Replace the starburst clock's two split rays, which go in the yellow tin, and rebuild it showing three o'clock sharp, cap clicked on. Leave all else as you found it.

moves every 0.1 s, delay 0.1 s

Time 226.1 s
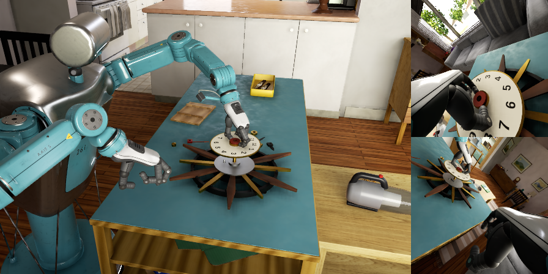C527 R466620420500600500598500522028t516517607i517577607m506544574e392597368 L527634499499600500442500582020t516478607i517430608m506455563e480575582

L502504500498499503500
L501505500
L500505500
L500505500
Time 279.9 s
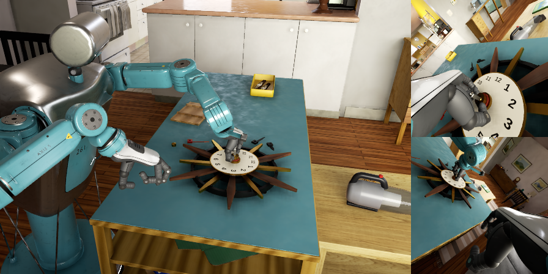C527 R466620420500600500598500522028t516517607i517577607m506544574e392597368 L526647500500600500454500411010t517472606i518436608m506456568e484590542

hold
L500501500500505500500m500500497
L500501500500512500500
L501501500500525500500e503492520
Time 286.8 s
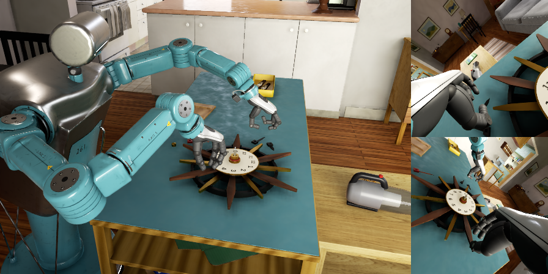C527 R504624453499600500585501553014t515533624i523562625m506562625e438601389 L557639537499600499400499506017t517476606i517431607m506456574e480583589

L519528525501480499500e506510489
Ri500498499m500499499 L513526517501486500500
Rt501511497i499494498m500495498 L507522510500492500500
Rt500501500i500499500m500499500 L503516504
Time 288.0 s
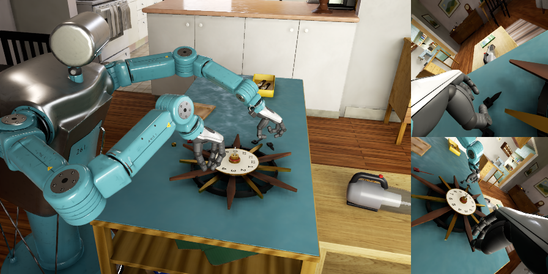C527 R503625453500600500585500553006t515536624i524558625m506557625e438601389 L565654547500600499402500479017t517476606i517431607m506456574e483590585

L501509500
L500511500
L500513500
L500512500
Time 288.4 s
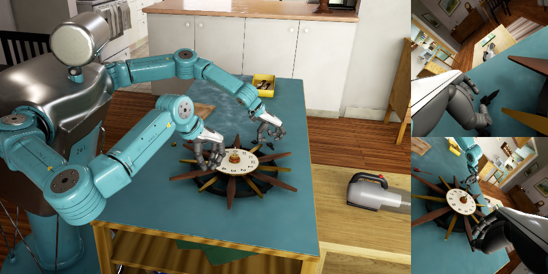C527 R503625453500600500585500553006t515536624i524558625m506557625e438601389 L565658547500600500402500478017t517476606i517431607m506456574e483592584

L500509500
L500506500t500495500i500504500
L500505500
Li500504500
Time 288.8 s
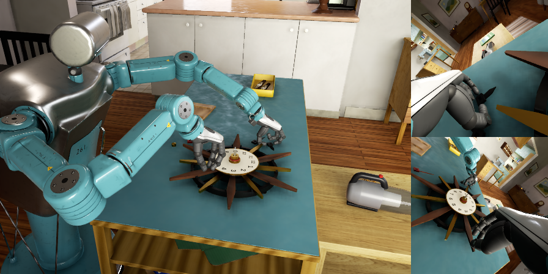C527 R503625453500600500585500553006t515536624i524558625m506557625e438601389 L565661547500600500402500478014t517474606i517432607m506456574e483594583

Li500504501
Li500504501
Lt500499501i500504501
Lt501498500i501504500
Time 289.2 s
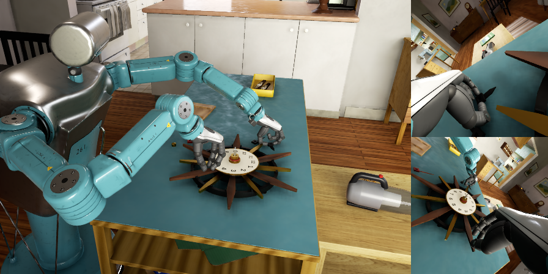C527 R503625453500600500585500553006t515536624i524558625m506557625e438601389 L565661547500600500402500478009t517470606i518437607m506456574e483594583

Lt501497500i501504500
Lt501500500i500501500
Lt500499499i500502499m500500499
Lt500496498i500504498m500500497
Lt500495498
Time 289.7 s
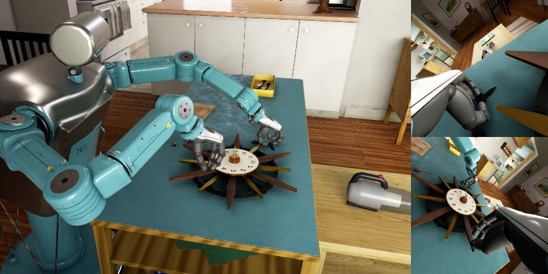C527 R503625453500600500585500553006t515536624i524558625m506557625e438601389 L565661547500600500402500478007t518470606i518438607m506456573e483594583

Lt500495498i501505498m500500497
Lm500500497
Lm500500497
Li501506498m500500497
hold
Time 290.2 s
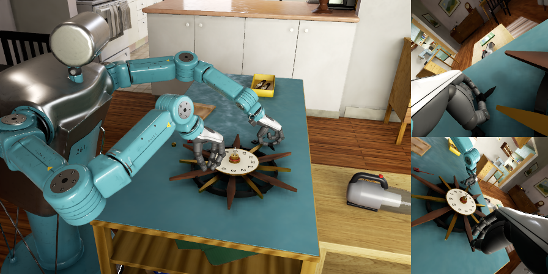C527 R503625453500600500585500553006t515536624i524558625m506557625e438601389 L565661547500600500402500478006t518469606i518438607m506456569e483594583

L500500500m500500497
L500495500
L500489500
L499482499m500500497e498488501
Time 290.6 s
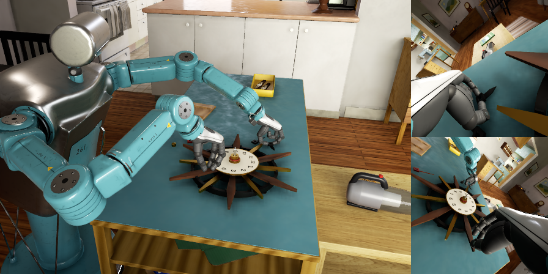C527 R504625453500600500585500553006t515536624i524558625m506557625e438601389 L565660547500600500402500478006t518468606i518438608m506456566e483594583

L496476496500501500500
L493469491500502500500
L487466484500504500500m500499499
L481464476500506500500
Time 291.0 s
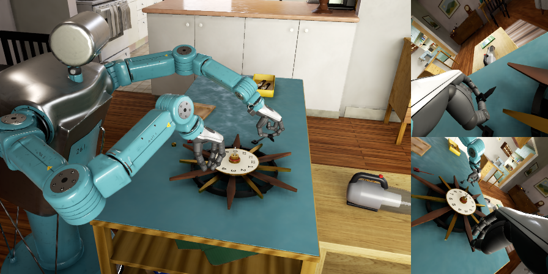C527 R503625453500600500585500553006t515536624i524558625m506557625e438601389 L563649544500600500402500480006t518468606i518438608m506456563e482588584

L476467470500507500500e495478501
L472472466500507501500
L470477463500508501500
L470481461500509500500
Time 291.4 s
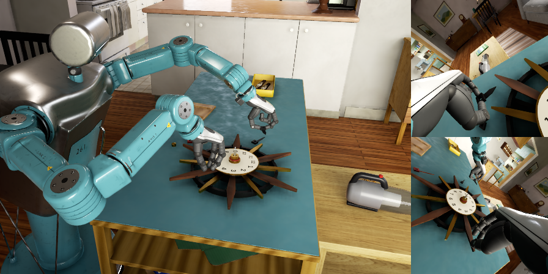C527 R503625453500600500585500553006t515536624i524558625m506557625e438601389 L552636531500600500400500490006t518468606i518438608m506455563e481580585

L469486460500509500500e500488489
L468490459500509501500e500486486
Re499498499 L468493460500509501500
L470498462500508500500
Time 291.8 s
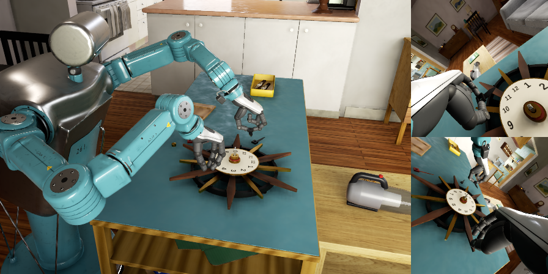C527 R503625453500600500585500553006t515536624i524558625m506557625e438601389 L538630514500600500400500504006t518468606i518438608m506455563e480574581

L473502467500507500500
L478509474500506501500
R501501500 L487512483500504501500
L493513491499502500500
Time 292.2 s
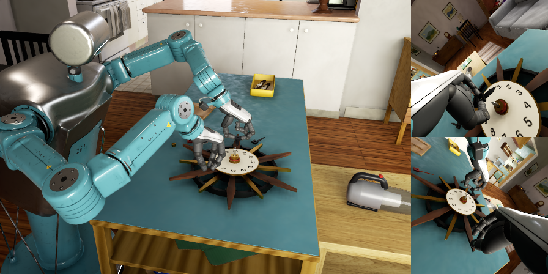C527 R504625453500600500585500553006t515536624i524558625m506557625e438600389 L528632502500600501401500513006t518468606i518438608m506455563e481573575

L497510497
L500505500
hold
hold
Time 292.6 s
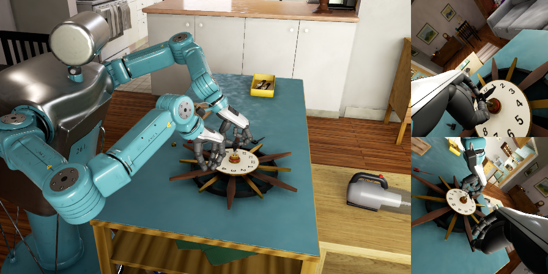C527 R504625453500600500585500553006t515536624i524558625m506557625e438600389 L527635500500600500401500514006t518468606i518438608m506455563e482574573

hold
hold
hold
L501501501
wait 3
L499500499501500500500t500493497i501509496
L499502499t500491496i502511495
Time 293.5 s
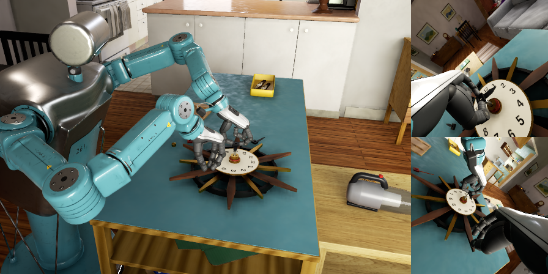C527 R504625453500600500585500553006t515536624i524558625m506557625e438600389 L527635500500600500401500514006t518468606i518438608m506455563e482575574

L499504498501501500500t500490495i502512494
L500505499
L500505500
L500505500
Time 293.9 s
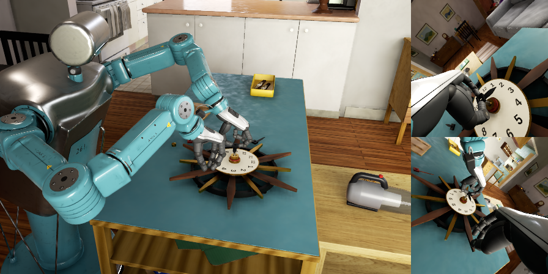C527 R504625453500600500585500553006t515536624i524558625m506557625e438600389 L527637500500600501401500515006t517468606i518439608m506455563e482575573

L500505500
L500506500
L500507500
L500507500
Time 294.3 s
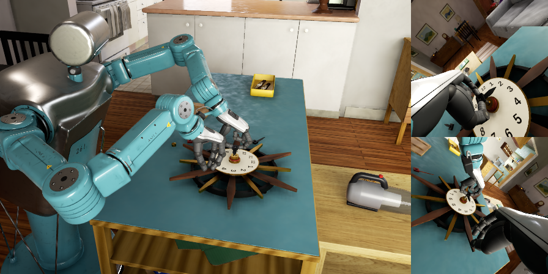C527 R504625453500600500585500553006t515536624i524558625m506557625e438600389 L527639500500600501401500515006t517468606i518439608m506455563e482576573

L500506500
L500506500
L500506499
L500506499
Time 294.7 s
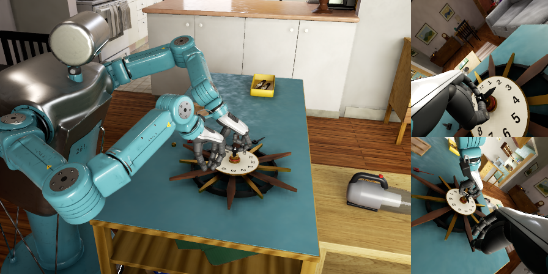C527 R504625453500600500585500553006t515536624i524558625m506557625e438600389 L527641500500600501401500515006t517468606i518439608m506455563e483577573

L500506500
L500506500
L500506500
L500506500
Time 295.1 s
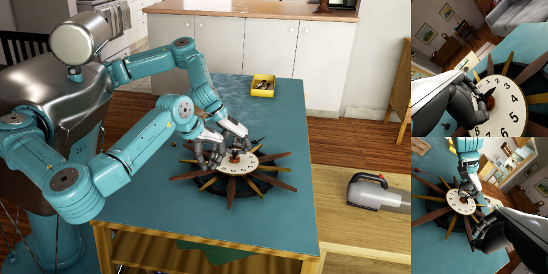C527 R504625453500600500585500553006t515536624i524558625m506557625e438600389 L527643500500600501401500515006t517468606i518439608m506455563e483579573

L500507500
L500507500
L500507500
L500500500
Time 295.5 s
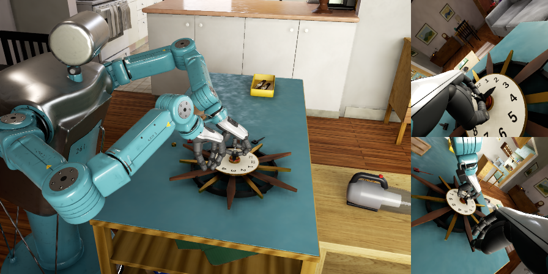C527 R503624454500600500585500553006t515536624i524558625m506557625e438600389 L527645500501600501401501515006t517468606i518438608m506455563e483580573

L500499500
Lt501491497
hold
hold
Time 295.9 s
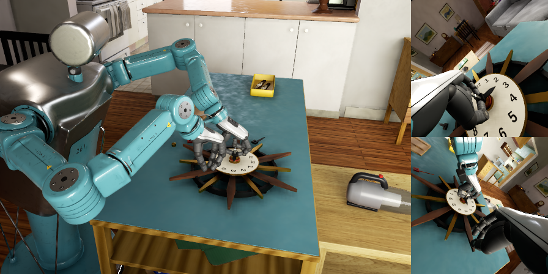C527 R504625453500600500585500553006t515536624i524558625m506557625e438600389 L527645500500600501401500515005t517467605i518439608m506455563e484580573

hold
L500500500t500495498i501507496
L500499500t500499500i500501500
Lt500501500i500499500
L500497500
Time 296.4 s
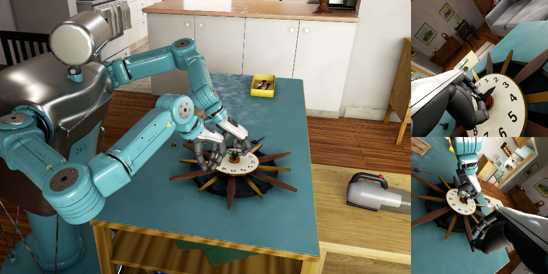C527 R504625453500600500585500553006t515536624i524558625m506557625e438600389 L527645500500600501401500515006t517468606i518438608m506455563e484580573

L500492500t500501499
L500485500t500502499i500499499
L500480500t499507501i499494499m500500502
L501478501t500506501m500501506
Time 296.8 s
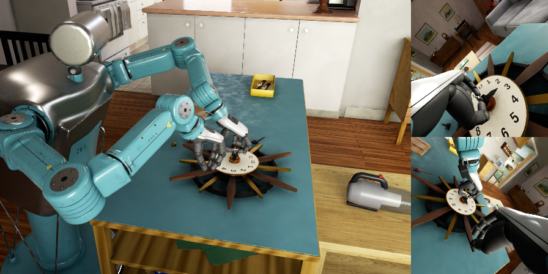C527 R504625453500600500585500553006t515536624i524558625m506557625e438600389 L527641500500600501401500515008t517469605i518437608m506455563e483578573

L504478506500502500500i499495500m500502507
L507480513500504500500m500501508
L514485526500509500500m500500506e492497527
L520492538500513501500e490504537
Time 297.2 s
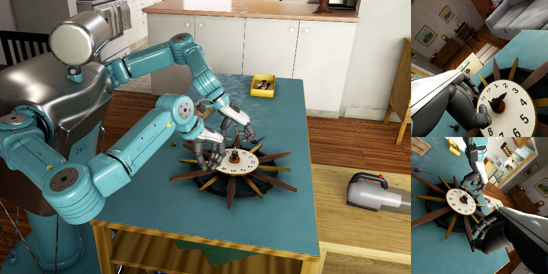C527 R504625453500600500585500553006t515536624i524558625m506557625e438600389 L528632503500600501402500518016t517475606i517431607m506457570e481575576

L525499546499516501500m500500502e489510540
L527505549499517501500m500500501
L527508550500517500500m500500501
L526511550500517500500
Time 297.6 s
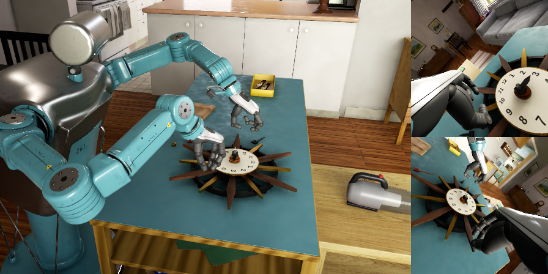C527 R504625453500600500585500553006t515536624i524558625m506557625e438600389 L538631520499600500408499538016t517475606i517431607m506457574e477579592

L525514549500517500500
L525518548500517500500
L524521545500516500500e499520506
L522524540500515499500e504519499
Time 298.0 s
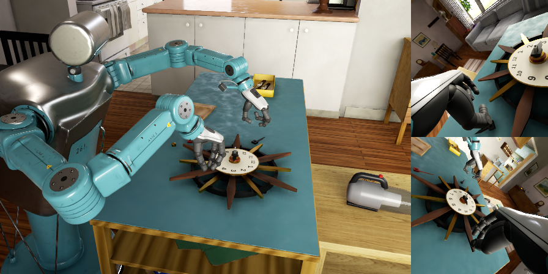C527 R504625453500600500585500553006t515536624i524558625m506557625e438600389 L549636541499600500420500559016t517475606i517431607m506457574e475588601

L517525532500512499500e505518496
L512526523501508499500
L507522513501505500500
L503516505
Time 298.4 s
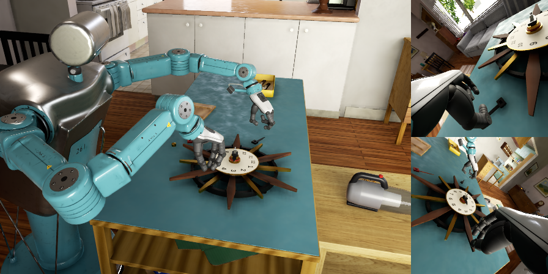C527 R504625453500600500585500553006t515536624i524558625m506557625e438600389 L557647555500600499431500572016t517475606i517431607m506457574e476596600

L501509501
hold
L500500500
hold
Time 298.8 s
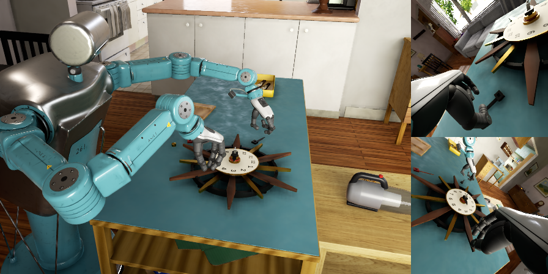C527 R504625453500600500585500553006t515536624i524558625m506557625e438600389 L558651556500600500432500574016t517475606i517431607m506457574e477598599

hold
L496502497
L492505493500499500500
L488509489500497499500
L486513486500495499500
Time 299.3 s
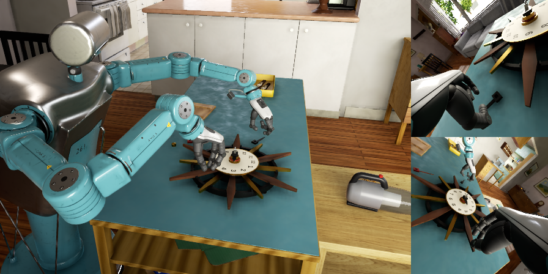C527 R504625453500600500585500553006t515536624i524558625m506557625e438600389 L556652555500600500432500573016t517475606i517431607m506457574e476598600

L489515490500496500500
L495516495t500497500i500503500
L499515499t500495500i500505500
L500512500
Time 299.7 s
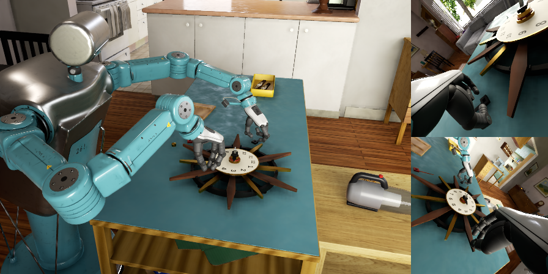C527 R504625453500600500585500553006t515536624i524558625m506557625e438600389 L552658551500600500428500570016t517475606i517431607m506457574e474599603

L500507500i500505500
Lt500498500i500505500
hold
Lt500498500i500504500
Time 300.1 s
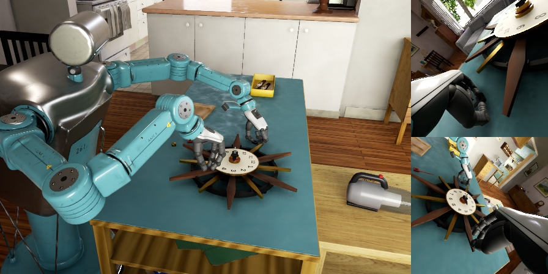C527 R503625453500600500585500553006t515536624i524558625m506557625e438600389 L552661551500600500428500570008t517470606i518437607m506457574e474601602

Lt500501499i500501499
Lt500498498i500502498m500500498
Lt501496498i501504498m500500497
L499499500m500500497e500495500
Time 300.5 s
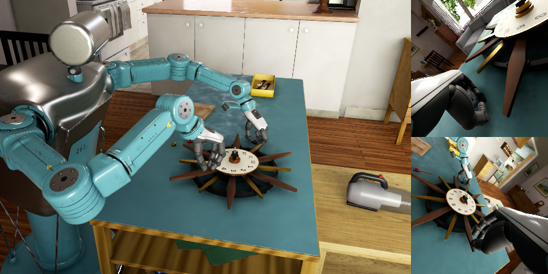C527 R504625453500600500585500553006t515536624i524558625m506557625e438600389 L552661551500600500428500570008t517470606i518439607m506457574e474601602

L499493500t501496499i501505499m500500497
L500485499t500496498i501506498m500500497
L499477498500501500500t500495498m500500497
L496469491500505500500i501506498m500500497
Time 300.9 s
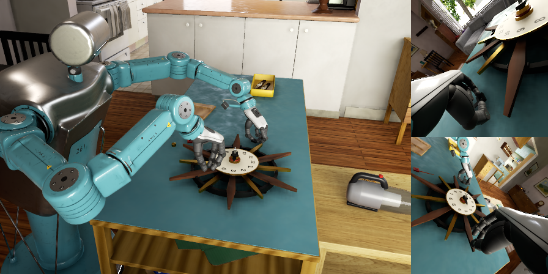C527 R504625453500600500585500553006t515536624i524558625m506557625e438600389 L552659551500600500428500570006t518469606i518439607m506457570e474599603

L492463482500509500500
L488462472500514500500m500500497
L484464465500519500500e506485488
L481470458500522500500m500500497
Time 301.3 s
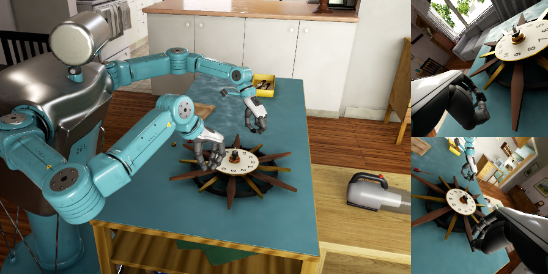C527 R504625453500600500585500553006t515536624i524558625m506557625e438600389 L549644544500600500437500578006t518469606i518439608m506456567e475594602

L479475454500523500500
L478481452500525501500
L477485451500526501500m500499499
L477490451500525500500e513497469
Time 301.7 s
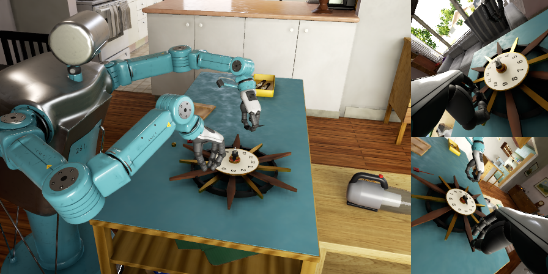C527 R504625453500600500585500553006t515536624i524558625m506557625e438600389 L540633525500600500467500595006t518469606i518439608m506456564e479590593

L478495453500525500500e512496466
L481501458500522501500
L484507465500518501500
L489512477499512500500
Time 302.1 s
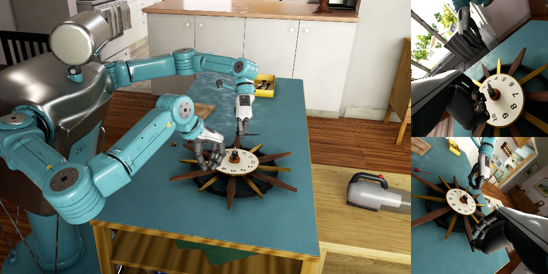C527 R504625453500600500585500553006t515536624i524558625m506557625e438600389 L530630506500600500503500600006t518469606i518439608m506456563e484589579

L494514489499506500500
L498511496
hold
L500501500500500500500
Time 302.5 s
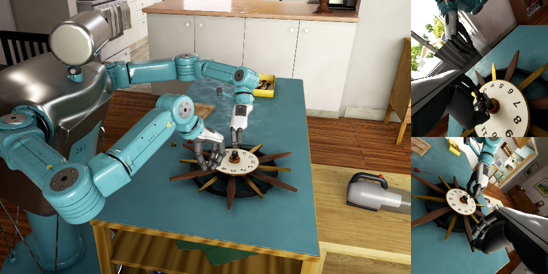C527 R504625454500600500585500553006t515536624i524558625m506557625e438600389 L527636499500600500514500599006t518469606i518439608m506456563e485593574

hold
hold
Lt500494497i501508496
L502501500t501491496i502511494
L503503499
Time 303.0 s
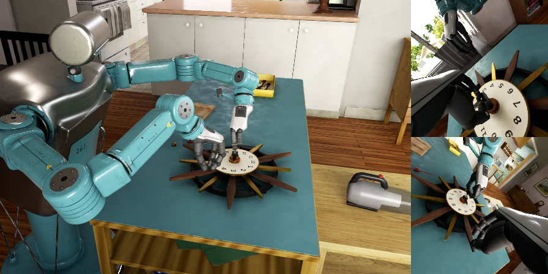C527 R504625453500600500585500553006t515536624i524558625m506557625e438600389 L527636499500600500514500599006t518469606i518439608m506456563e485593574

L503505499t501490495i502512494
L501505499
L500505500
L500506500
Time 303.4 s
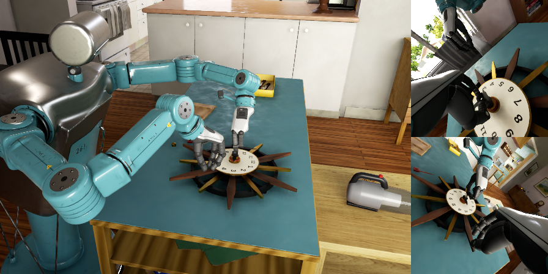C527 R504625453500600500585500553006t515536624i524558625m506557625e438600389 L528638499500600500514500599006t518469607i518439608m506456563e486594573

L500507500
L500506500
L500506500
L500506500
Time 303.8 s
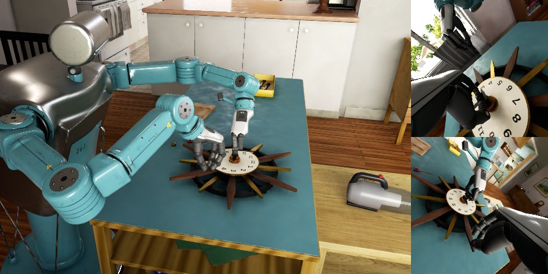C527 R504625453500600500585500553006t515536624i524558625m506557625e438600389 L528640499500600500514500599006t518469607i518439608m506456563e486595573

L500506500
L500506500
L500506500
L500506500
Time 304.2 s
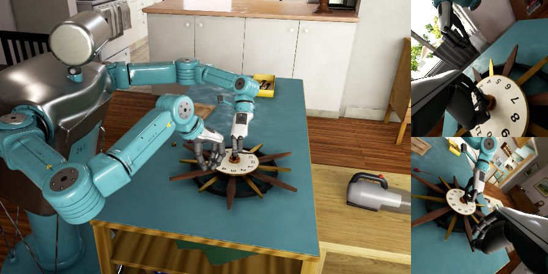C527 R504625453500600500585500553006t515536624i524558625m506557625e438600389 L528642499500600500514500599006t518469607i518439608m506456563e486596573

L500506500
L501508500
L501500500
hold
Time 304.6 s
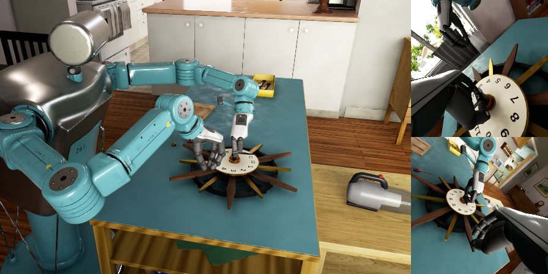C527 R503624454500600500585500553006t515536624i524558625m506557625e438600389 L528643499500600499514501599006t519469606i518439607m506456563e486597573

L500500500
hold
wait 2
L500500500t500492497i502509495
L500499500t500497499i501504499
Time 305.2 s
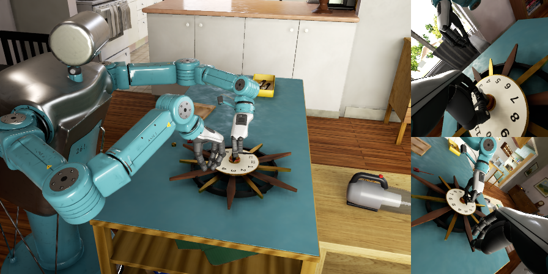C527 R504625453500600500585500553006t515536624i524558625m506557625e438600389 L528643499500600500514500599006t519468606i518439608m506456563e486597573

Lt500501500i500499500
L500497500i499500500
L500493500t500501500i499499500
L500487500t500502499i500499499
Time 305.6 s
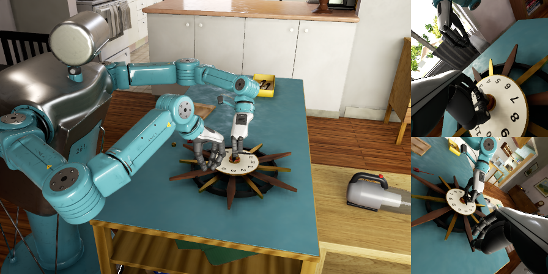C527 R504625453500600500585500553006t515536624i524558625m506557625e438600389 L528642499500600500514500599007t519469607i518438608m506456563e486596573

L500482500t500505500i500496499
L499480501t499506501i499493500m500501505
L495480508t499504500i499494500m500500506
L490483517501499500500t499502500m500500506
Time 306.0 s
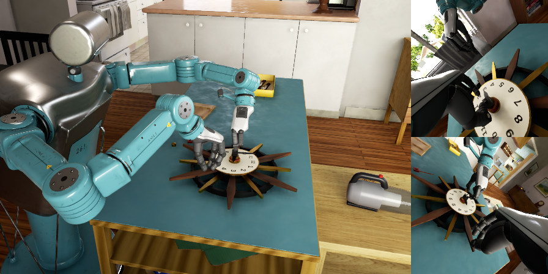C527 R504625453500600500585500553006t515536624i524558625m506557625e438600389 L528635499500600500514500599013t518473606i518435608m506456564e486593573

L483489529m500500506e490492535
L478495537500498500500m500501505e484495547
L474501543
L473505544500498501500m500500502
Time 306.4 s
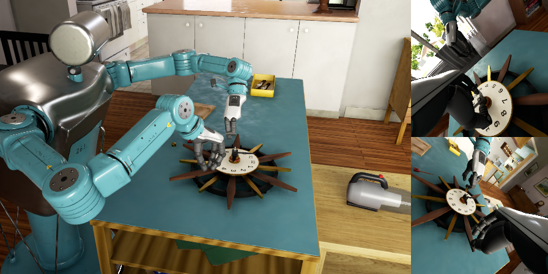C527 R504625453500600500585500553006t515536624i524558625m506557625e438600389 L521630510501600500512500599016t518475606i517431608m506456572e482590587

L473509544500497501500
L473512544
L474515543500498501500
L475518541501498501500e467507536
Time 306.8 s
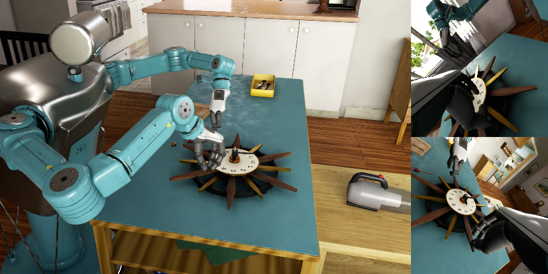C527 R504625453500600500585500553006t515536624i524558625m506557625e438600389 L510634529501600500509500600016t518475606i517431608m506457574e471593607

L477521538501498501500e467505531
L480524533
L485525525500499500500
L490524517500499500500
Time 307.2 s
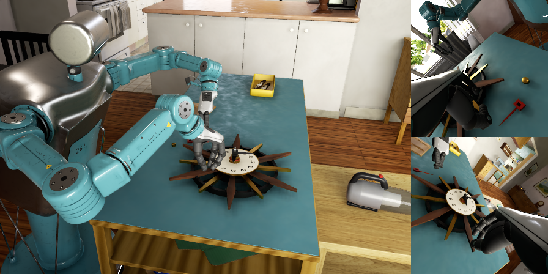C527 R503624453500600500585500553006t515536624i524558625m506557625e438600389 L501642545500600500506500600016t518475606i517431608m506457574e457596621

L494519510
L497515505
L499508501
L500503500
